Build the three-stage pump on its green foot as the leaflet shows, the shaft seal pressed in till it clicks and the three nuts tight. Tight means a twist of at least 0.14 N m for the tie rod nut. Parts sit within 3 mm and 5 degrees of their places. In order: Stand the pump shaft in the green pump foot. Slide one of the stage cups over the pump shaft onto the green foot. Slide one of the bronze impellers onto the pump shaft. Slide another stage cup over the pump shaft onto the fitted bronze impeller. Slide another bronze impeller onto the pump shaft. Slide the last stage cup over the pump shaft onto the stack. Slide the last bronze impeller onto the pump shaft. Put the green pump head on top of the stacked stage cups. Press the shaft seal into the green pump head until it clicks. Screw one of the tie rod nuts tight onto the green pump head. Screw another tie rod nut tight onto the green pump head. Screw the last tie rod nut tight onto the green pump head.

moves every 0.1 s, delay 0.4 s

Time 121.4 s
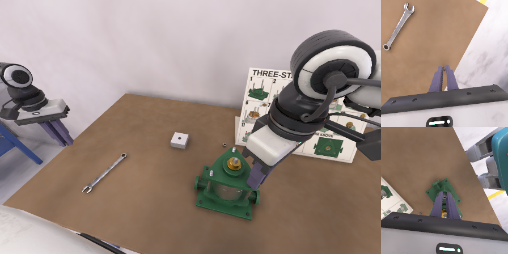C543 R538584292500600500415500448012e606525260 L383610344500600500405500468012e369539270 E521543

R500501500500558500500
R500501500500558500500
R500501500500558500500
R499501500500558500500e499489497
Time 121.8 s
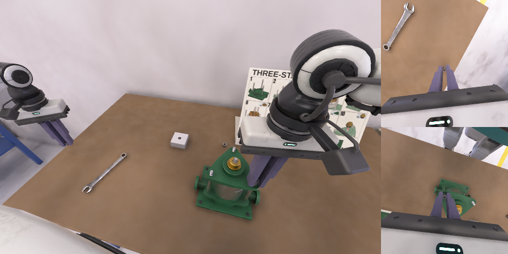C543 R538584292500600500405500532012e605521259 L383610344500600500405500468012e369539270 E521543

R499501500500558500500
R499501500500557500500
R499501500500557500500e498489497
R499501500500558500500
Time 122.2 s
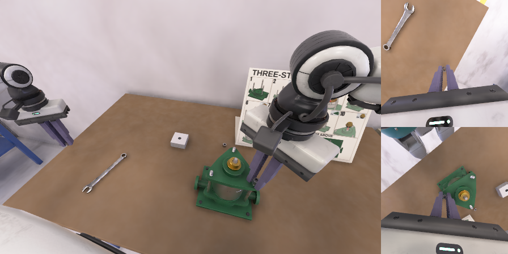C543 R538584292501600500466500594012e605517258 L383610344500600500405500468012e369539270 E521543

R499501500500558500500
R499501500500558500500e497487496
R499500500500558500500
R500500500500557500500
